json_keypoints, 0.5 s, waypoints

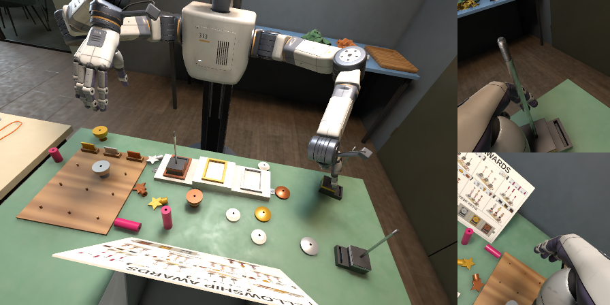R 618 -160 1111, 0 0 -100, 100 0 0, 96, tips 15 -12 123, 21 106 124, 4 106 125, -13 107 122, -28 104 102. L 505 527 858, 12 43 -89, 96 -28 0, 72, tips 15 -3 124, 24 -90 125, 6 -90 125, -10 -40 66, -21 -39 59. Base. Camera 1067 156 1417, -72 -2 -69, -14 98 12
{"right": {"points": [617.6, -159.5, 1231.2, 559.6, -159.6, 1111.2, 675.6, -159.5, 1111.2], "thumb": [15.0, -12.0, 123.1], "index": [21.1, 105.6, 124.2], "middle": [4.0, 106.3, 125.3], "ring": [-12.5, 106.7, 121.6], "little": [-28.1, 104.3, 102.2]}, "left": {"points": [490.4, 474.6, 965.6, 549.5, 513.6, 858.2, 461.1, 539.6, 858.6], "thumb": [14.8, -3.0, 124.2], "index": [23.7, -89.9, 125.3], "middle": [6.3, -90.4, 125.4], "ring": [-9.8, -39.9, 65.7], "little": [-21.4, -39.3, 59.4]}, "base": [0.0, 0.0, 0.000]}

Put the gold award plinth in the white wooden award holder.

{"right": {"points": [617.6, -159.8, 1231.1, 559.6, -159.8, 1111.1, 675.6, -159.8, 1111.1]}, "left": {"points": [486.3, 472.5, 928.5, 545.9, 512.2, 821.7, 457.5, 538.2, 821.8], "thumb": [14.9, -3.4, 124.2], "middle": [6.3, -90.1, 125.5], "ring": [-9.9, -39.9, 65.7], "little": [-21.2, -39.4, 59.4]}, "base": [0.0, 0.2, 0.000]}
